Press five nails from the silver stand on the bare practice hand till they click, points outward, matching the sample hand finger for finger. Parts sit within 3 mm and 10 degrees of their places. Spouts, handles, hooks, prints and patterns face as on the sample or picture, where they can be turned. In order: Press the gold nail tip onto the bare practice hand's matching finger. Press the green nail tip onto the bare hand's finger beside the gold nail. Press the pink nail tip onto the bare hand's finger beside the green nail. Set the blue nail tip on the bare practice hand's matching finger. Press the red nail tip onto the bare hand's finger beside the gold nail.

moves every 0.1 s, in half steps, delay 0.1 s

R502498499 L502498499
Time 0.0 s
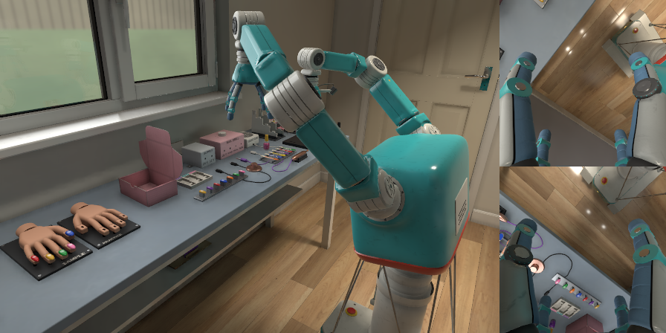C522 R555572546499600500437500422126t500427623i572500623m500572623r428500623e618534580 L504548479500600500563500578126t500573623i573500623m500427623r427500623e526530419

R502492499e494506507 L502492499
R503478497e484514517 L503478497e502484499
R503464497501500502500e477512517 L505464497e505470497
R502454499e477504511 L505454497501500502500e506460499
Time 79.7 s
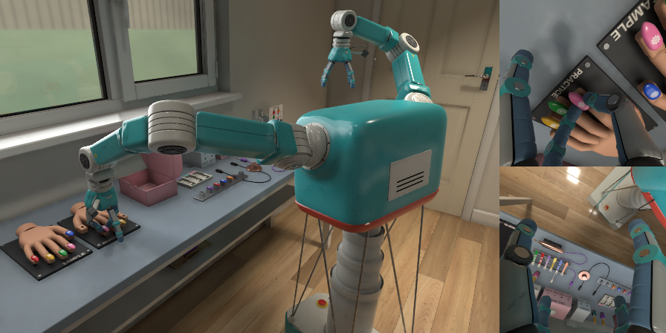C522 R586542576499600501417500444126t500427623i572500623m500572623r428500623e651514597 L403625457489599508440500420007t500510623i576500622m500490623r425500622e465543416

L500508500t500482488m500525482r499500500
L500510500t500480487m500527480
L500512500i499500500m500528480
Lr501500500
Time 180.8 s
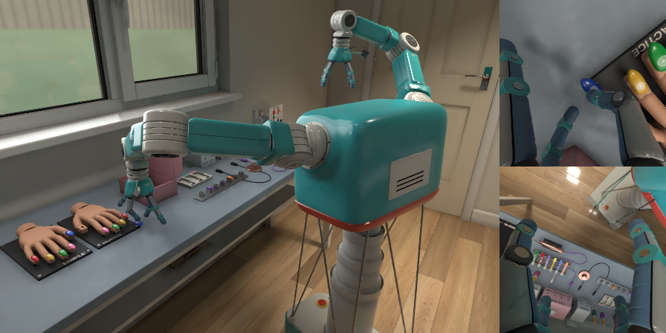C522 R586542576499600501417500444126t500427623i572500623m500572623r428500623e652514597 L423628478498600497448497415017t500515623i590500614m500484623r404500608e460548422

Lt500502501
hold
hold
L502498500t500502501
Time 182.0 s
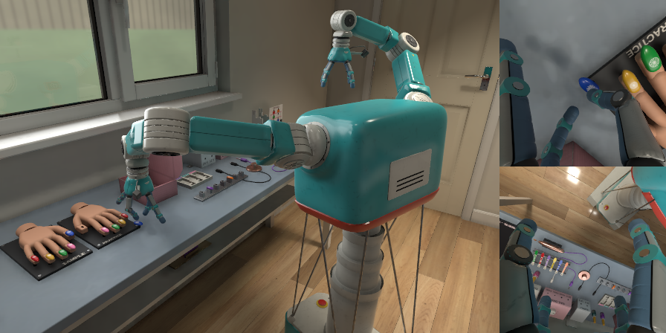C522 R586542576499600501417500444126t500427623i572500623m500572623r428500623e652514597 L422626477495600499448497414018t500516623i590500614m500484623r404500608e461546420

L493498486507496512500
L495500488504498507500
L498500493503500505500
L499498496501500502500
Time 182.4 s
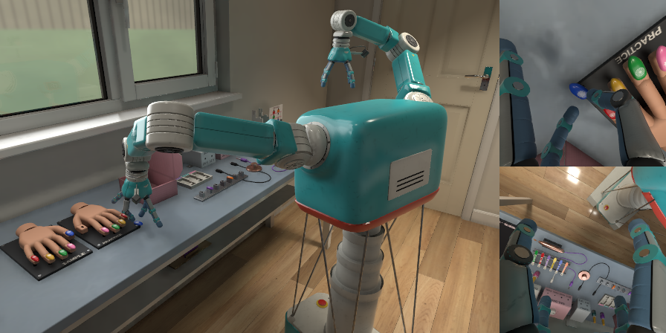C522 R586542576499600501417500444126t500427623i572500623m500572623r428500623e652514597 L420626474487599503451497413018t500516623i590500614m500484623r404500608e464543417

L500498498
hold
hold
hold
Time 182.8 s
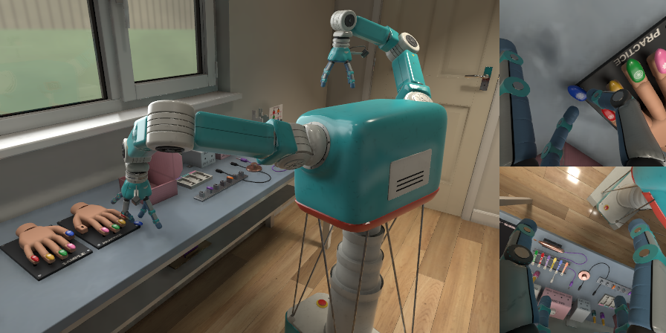C522 R586542576499600501417500444126t500427623i572500623m500572623r428500623e652514597 L420627473486599504451497413018t500516623i590500614m500484623r404500608e464542417

hold
L502496500
hold
L500496500
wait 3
Lt500502500m500498500
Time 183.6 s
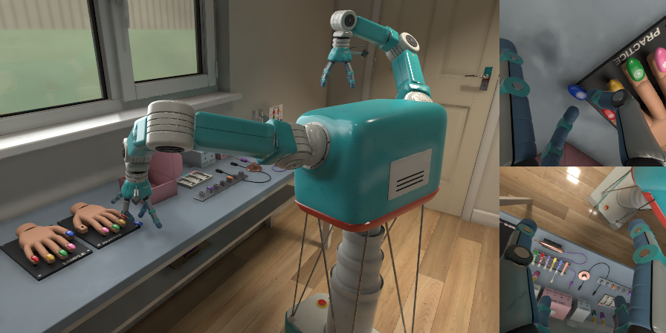C522 R586542576499600501417500444126t500427623i572500623m500572623r428500623e652514597 L420626474486599504451497413018t500516623i590500614m500484623r404500608e464542417

L502500499501498502500
L503504497
L501508496
L500510498
L500510500
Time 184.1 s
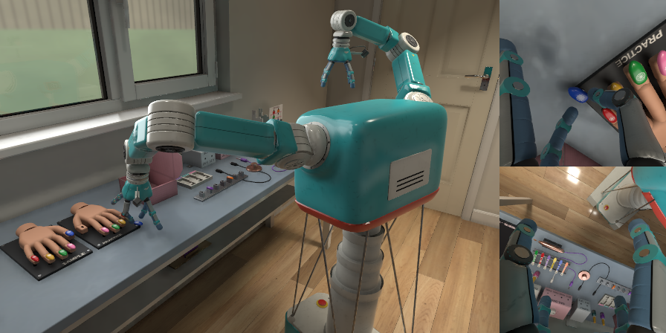C522 R586542576499600501417500444126t500427623i572500623m500572623r428500623e652514597 L420628473485599504451497413022t500518623i590500614m500482623r404500608e464542417

L502508500
L502504499
L500502498
hold
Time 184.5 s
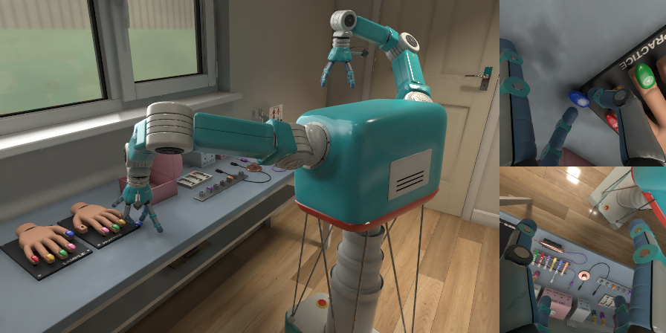C522 R586542576499600501417500444126t500427623i572500623m500572623r428500623e652514597 L421630473485599504451497413022t500518623i590500614m500482623r404500608e464543417

hold
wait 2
L500500498
hold
hold
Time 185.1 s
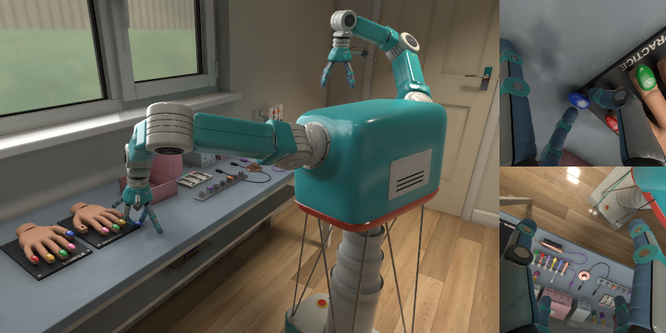C522 R586542576499600501417500444126t500427623i572500623m500572623r428500623e652514597 L420631473485599504451497413022t500518623i590500614m500482623r404500608e464543417

hold
L502500499502500500500
L500500498504500499500
hold
hold
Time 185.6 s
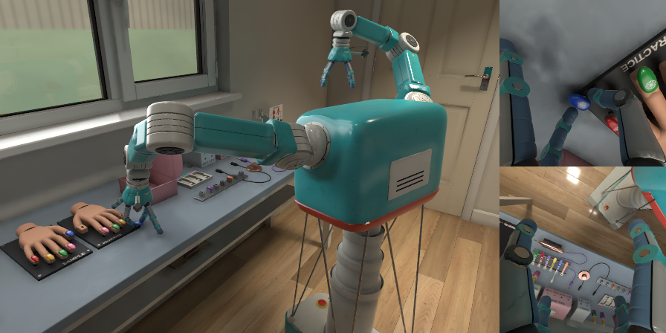C522 R586542576499600501417500444126t500427623i572500623m500572623r428500623e652514597 L420631473486599506451498413022t500517623i590500614m500482623r404500608e464543417

hold
Lt500495500i506500495m500505500
hold
Lt500495500m500505500
Lt500495500m500506500
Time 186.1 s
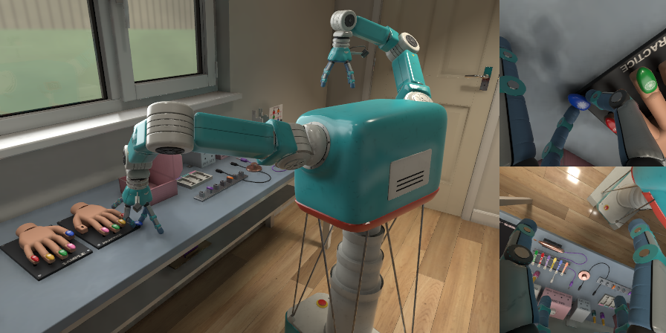C522 R586542576499600501417500444126t500427623i572500623m500572623r428500623e652514597 L420631473486599506451498413015t500514623i594500611m500485624r404500608e464543417

Lt500497498m500505497r501500501
Lt500495497i498500501m500508496r504500504
L502500500i496500503r505500504
Lt500493497i495500504m500509496r505500504
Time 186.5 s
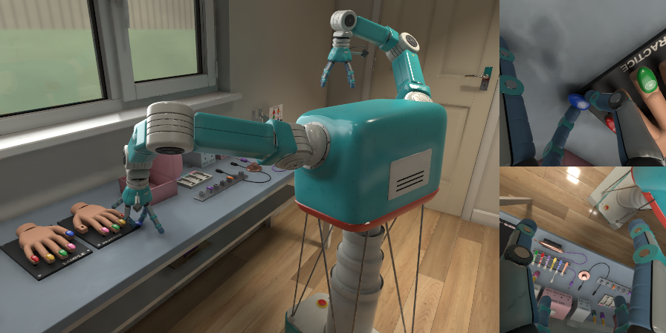C522 R586542576499600501417500444126t500427623i572500623m500572623r428500623e652514597 L420631473486599506451498413013t500513623i594500611m500487623r405500610e464543417

Lr505500504
Lt500494498r505500504
hold
L500496498i501500499r505500504
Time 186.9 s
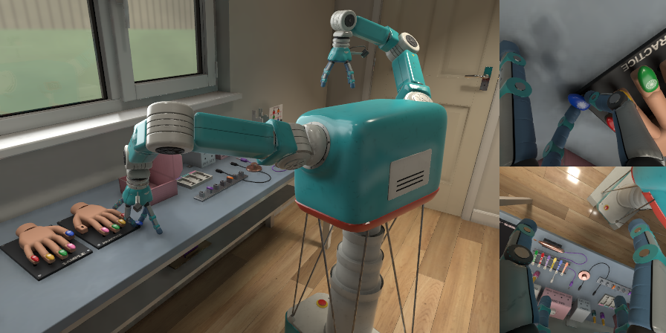C522 R586542576499600501417500444126t500427623i572500623m500572623r428500623e652514597 L421631473486599506451498413012t500512623i588500616m500487623r408500612e464543417

L500494498
L500494498
Lt500494497r502500502
L500496498
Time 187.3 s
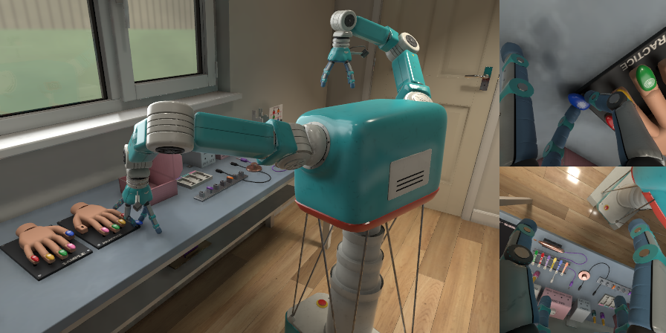C522 R586542576499600501417500444126t500427623i572500623m500572623r428500623e652514597 L421630473486599506451498413012t500512624i585500617m500487623r409500614e464543417

hold
hold
L500494498
L500486498
L500470498
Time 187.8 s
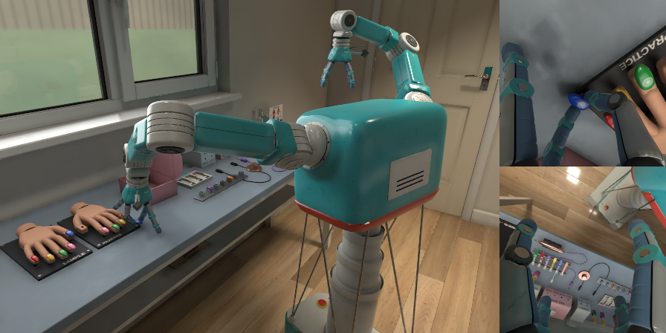C522 R586542576499600501417500444126t500427623i572500623m500572623r428500623e652514597 L420629473486599506451498413012t500512624i585500617m500487623r411500614e464543417

L500454500
L492446498
L481446493
L459460484500504500500
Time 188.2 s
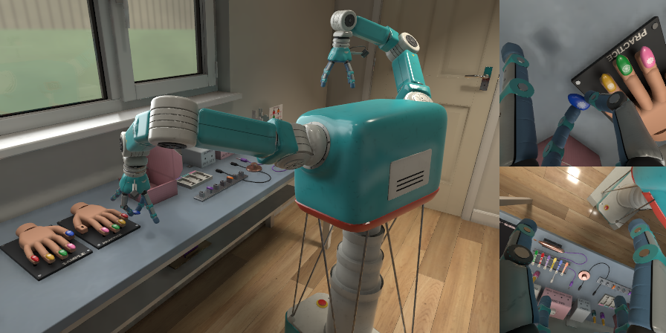C522 R586542576499600501417500444126t500427623i572500623m500572623r428500623e652514597 L419620473486599506451498413012t500512624i585500617m500487623r412500616e466540415

L434476474500508500500
L411488466500514500500
L400494461500516500500
L406498463500516500500
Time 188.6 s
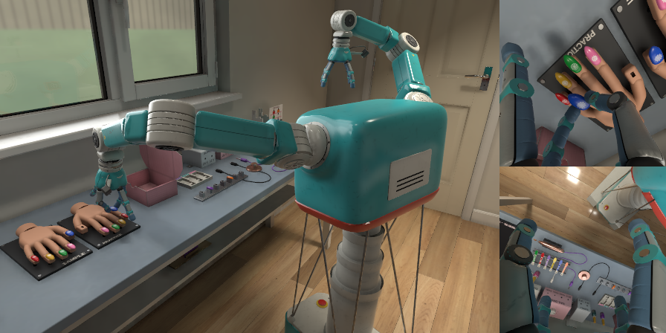C522 R586542576499600501417500444126t500427623i572500623m500572623r428500623e652514597 L403615467487599507445499417012t500512624i585500617m500487623r412500616e464542417

L418500466500514502500e472530539
L442500476500510502500
L464500485500506502500
L484504490
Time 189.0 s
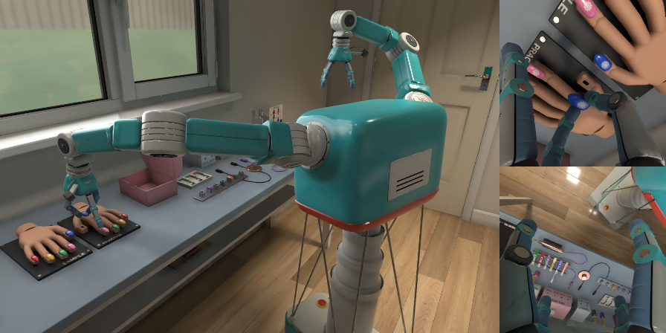C522 R586542576499600501417500444126t500427623i572500623m500572623r428500623e652514597 L388616461487599509437499422012t500512624i585500617m500487623r412500616e459548424

hold
hold
L500498498
hold
hold
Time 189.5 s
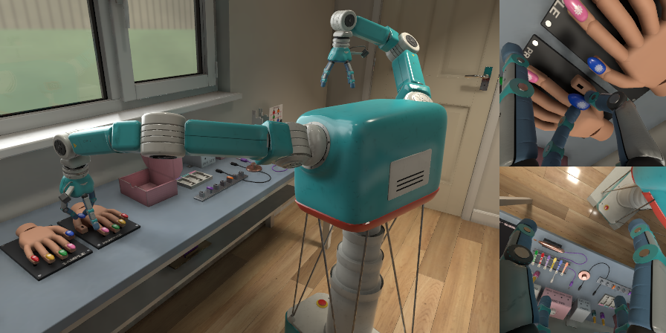C522 R586542576499600501417500444126t500427623i572500623m500572623r428500623e652514597 L386617460487599508437498422012t500512624i585500617m500487623r412500616e458550426

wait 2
L500502498
L500508498
L500514498
L500520500
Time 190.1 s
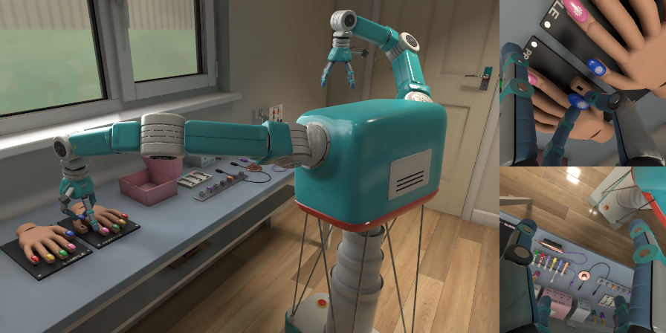C522 R586542576499600501417500444126t500427623i572500623m500572623r428500623e652514597 L386618460487599508437498422012t500512624i585500617m500487623r412500616e458550426

L500522500
L502518499
L500510498
L500504500
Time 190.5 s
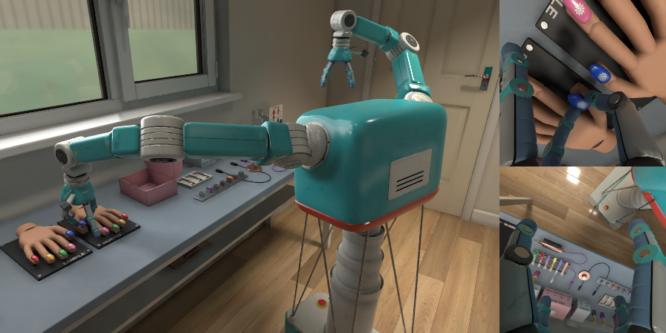C522 R586542576499600501417500444126t500427623i572500623m500572623r428500623e652514597 L386623460487599508437498422012t500512624i585500617m500487623r412500616e457552426

hold
hold
hold
L500498498t500492496i502500498m500511495r500500499
L500502498i501500499m500512495r501500501
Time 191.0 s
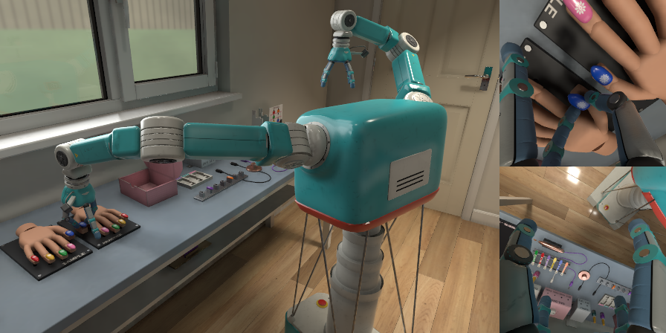C522 R586542576499600501417500444126t500427623i572500623m500572623r428500623e652514597 L386624460487599508437498422012t500512624i585500617m500487623r412500616e457552427

Lr501500501
L500502498t500492496i501500499m500512494r501500500
hold
hold
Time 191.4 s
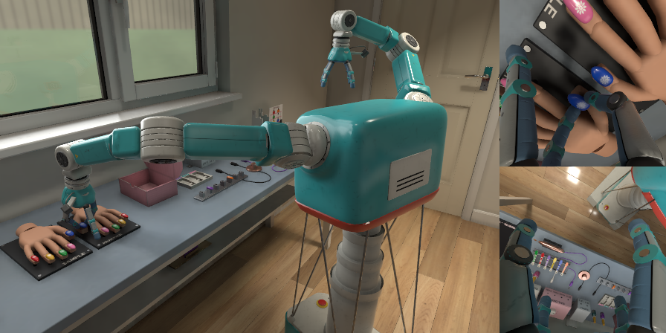C522 R586542576499600501417500444126t500427623i572500623m500572623r428500623e652514597 L386624460487599508437498422012t500512623i582500619m500487624r415500618e457553427

Li503500498r504500502
Lr506500503
Lt500491495m500514493
L500502498t500487493m500520489r505500503
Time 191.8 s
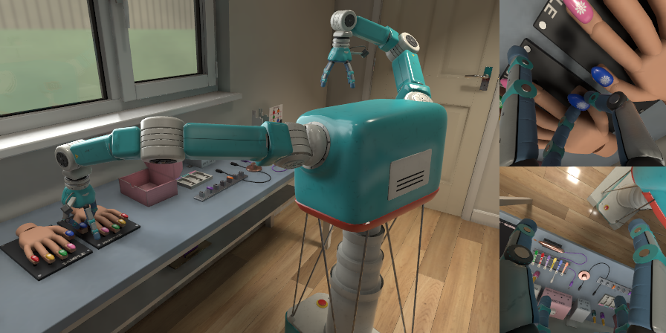C522 R586542576499600501417500444126t500427623i572500623m500572623r428500623e652514597 L386624460487599508437498422012t500512623i582500620m500487624r419500619e457553427

L500504498t500486492m500521488r504500502
L500504500
L500504500
hold
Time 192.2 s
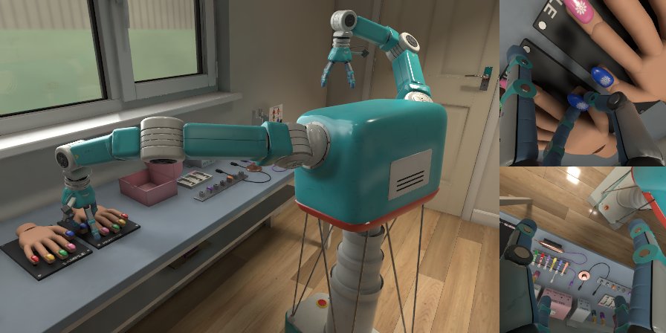C522 R586542576499600501417500444126t500427623i572500623m500572623r428500623e652514597 L386625460487599508437498422011t500511623i582500619m500487624r424500622e457553427

hold
L500506498t500484490m500526483
L500510498t500483490m500527482
L500510498
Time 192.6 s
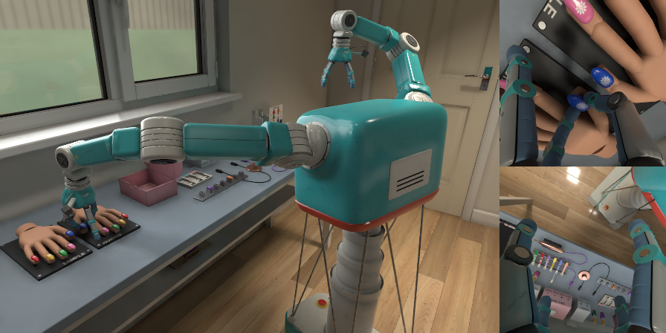C522 R587542576499600501417500444126t500427623i572500623m500572623r428500623e652514597 L386625460487599509437498422011t500511623i582500619m500487623r424500622e457553427

L500510500t500483490r501500500
hold
hold
L500512498t500481488m500530479
